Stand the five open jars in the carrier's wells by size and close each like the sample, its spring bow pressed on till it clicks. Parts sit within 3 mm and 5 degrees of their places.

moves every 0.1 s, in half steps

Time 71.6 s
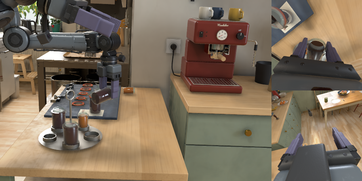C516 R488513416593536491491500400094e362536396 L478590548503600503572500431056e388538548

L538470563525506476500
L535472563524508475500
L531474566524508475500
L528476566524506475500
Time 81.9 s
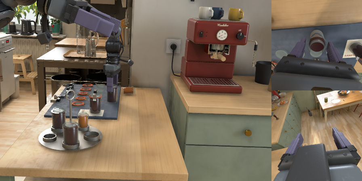C516 R488513416593536491490500400094e362536396 L476605620500600500475500403060e418491606

hold
L500500500500500500495
hold
L500500500500500500495
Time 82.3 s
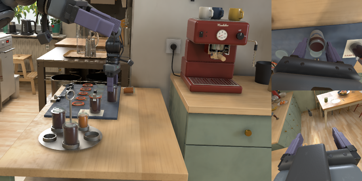C516 R488513416593536491490500400094e362536396 L476605620500600500475500403057e418491606

hold
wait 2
L500488500
L501476498
L508468484
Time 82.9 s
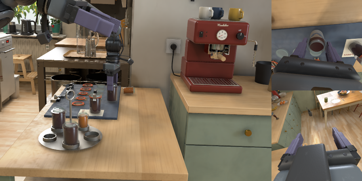C516 R488513416593536491490500400094e362536396 L476604619500600500475500403057e417490607

L516466460
L527472434500498500500
L531482413500496500500
L531490398500496500500e527498473
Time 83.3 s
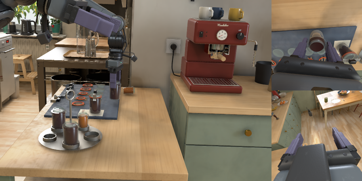C516 R488513416593536491490500400094e362536396 L480598609500600500476500403057e419488607

L526496395e531502468
L518498395500496500500
L514500394
L507500395500496500500
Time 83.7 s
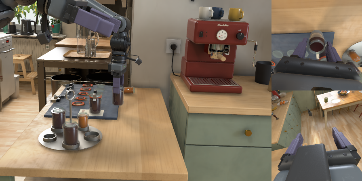C516 R488513416593536491490500400094e362536396 L485597583500600500479500402057e425489600

L501500393
L493498393498496499500
L486498393
L480500396499496502500
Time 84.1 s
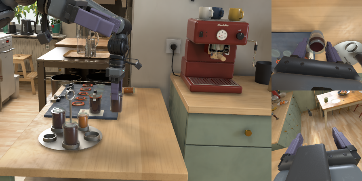C516 R488513416593536491490500400094e362536396 L483597559501600500481500402057e428492592

L474500397
L468500398500496500500
L462500401
L454502403500496500500
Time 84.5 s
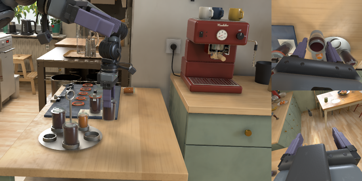C516 R488513416593536491490500400094e362536396 L476597536500600500484500401057e431496584

L451502406
L454506417500498500500
L458512432500498500500
L471516457499498502500
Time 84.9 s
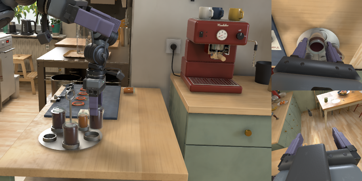C516 R488513416593536491490500400094e362536396 L467599519500600500486500401057e431501576

L485516476
L494508491
hold
hold
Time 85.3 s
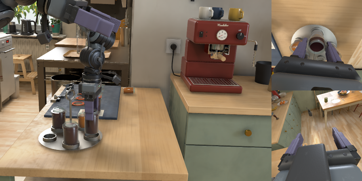C516 R488513416593536491490500400094e362536396 L464602514500600500487500401057e431503574

L502500501
hold
L501502498
L502506497
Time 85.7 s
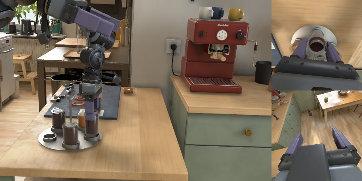C516 R488513416593536491490500400094e362536396 L464602515500600500487500401057e431503573

L502510497
L501510498501500498500
L500510500
L500510500
